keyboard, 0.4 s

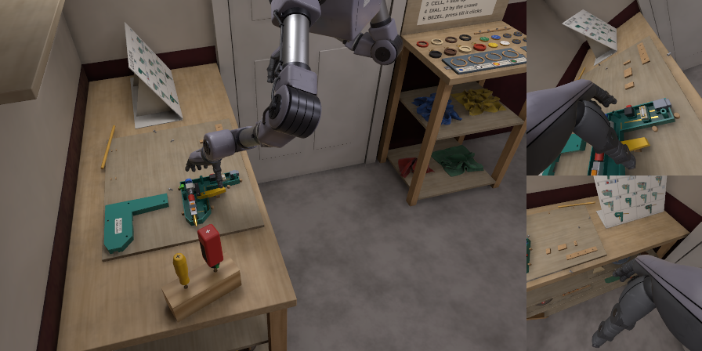R 47 796 1395, 11 82 -56, -83 39 41, 96, tips 15 -12 123, 26 105 124, 5 106 125, -16 106 122, -40 102 103. L -200 901 983, -1 100 0, 59 1 -80, 96, tips 15 10 124, 25 -99 127, 5 -103 125, -16 -104 122, -39 -100 105. Base. Camera 1846, -2 68 73, 100 4 0

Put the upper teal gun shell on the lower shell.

L> a89 r4 s40 k3 q20 j1
